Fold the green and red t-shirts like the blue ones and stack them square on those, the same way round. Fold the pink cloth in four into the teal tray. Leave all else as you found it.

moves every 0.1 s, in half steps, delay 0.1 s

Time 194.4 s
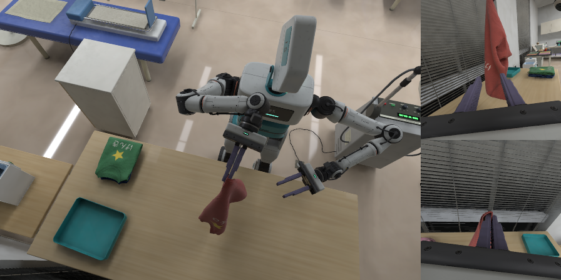C563 R518683306462537415409500541003e483695390 L583756321407500463463500593047e709737383

hold
hold
hold
hold
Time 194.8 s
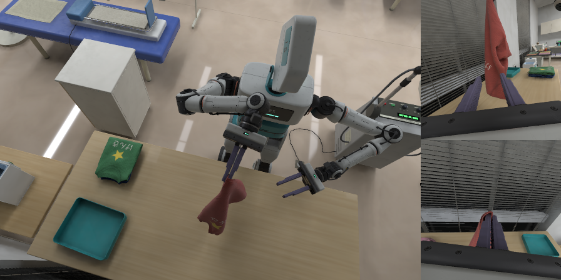C563 R518683306462537415409500541003e483694390 L583756321407500463463500593047e709737383

hold
hold
hold
hold
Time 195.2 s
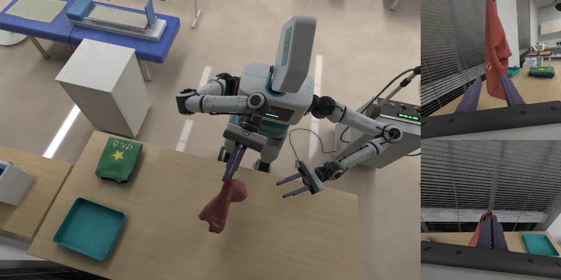C563 R518683306462537415409500541003e483694390 L583756321407500463463500593047e709737383

hold
R501498498 L499498497
L496498494500498500500
R499500497 L494500493500496500500
R499500497 L489500496
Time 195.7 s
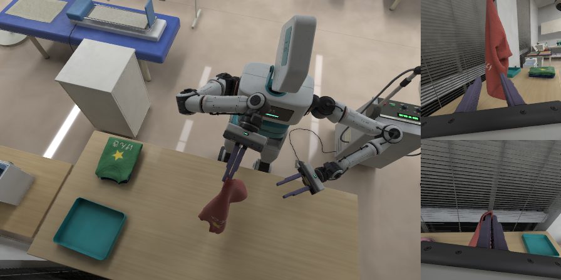C563 R518683306462537415409500541003e483694390 L583755320407500462462500593047e708738382

R499500497 L485500499500498500500e495526496
R499500497500502500500e500500500 L491498496500496500500e497542503
R499500497e503498499 L497500492500494500497e496548509
R501498496 L490498492e490562509
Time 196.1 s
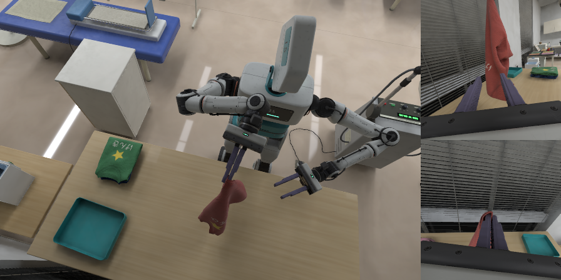C563 R517683305462537415409500541003e484694390 L580755320408500460460500592047e708745382

R500498494498502499500 L488496487499492502500e484590513
R500500494 L492496482499490502500e475596516
R500500496500502500500 L495496481499488502500e470586516
R500500496500502500500 L491496484499490502500e466578510
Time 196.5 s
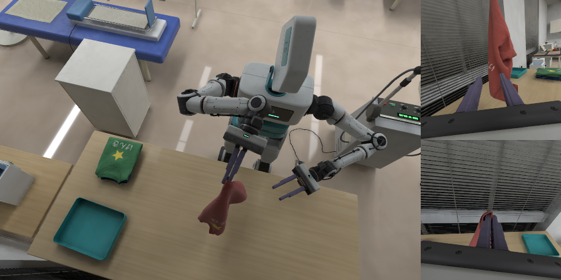C563 R517683304461537416409500542003e485694389 L578755317411499455455500589044e703763384

R498500493 L489498483499490502500e463570507
R498500489500504500500 L480498479497486501500e441590503
R499500485499506502500 L468494471497478501497e409610502
R502500484497506501500 L466492466499472502500e391606499
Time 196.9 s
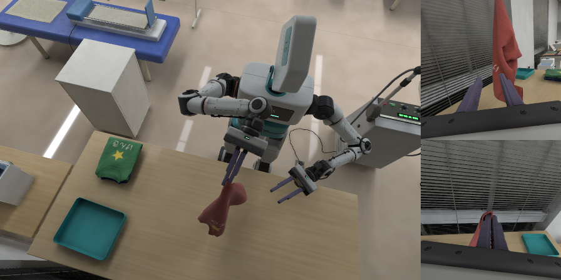C563 R517683302459537417410500544003e487694388 L574754313416498447446501584044e690783385

R501500485498506499500 L469492469499472502500e393584500
R500498489498506499500 L479494481499480502500e438540493
L492496493e498492482
Le532466474
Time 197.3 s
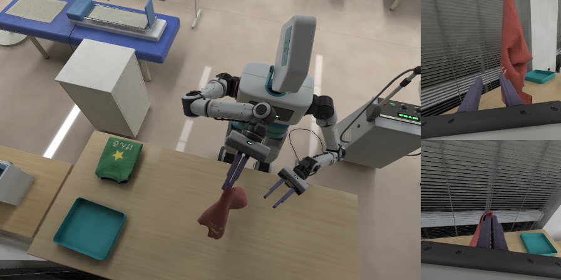C563 R517683299455536418412500548003e490693387 L569753307426497433433500574041e677792383

L500500500498500499500e538460474
Le533460476
R500500496500502500500 L493500495500492500500e496492483
R502500490500504500500 L485496490499480502500e445536494
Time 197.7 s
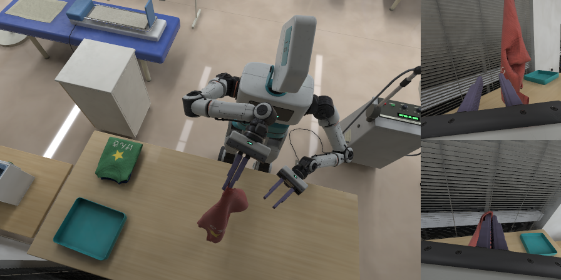C563 R517683299455536418412500548003e490693387 L569753307427496432432501573041e681786379

R505500487499506502500 L478494491497474503500e412560505
R504500489499506502500e520490497 L480494497497474503500e406560515
R506500490497506501500e519486501 L487494499497474503500e409554525
R508498490498506499500e522484500 L490492503495472502500
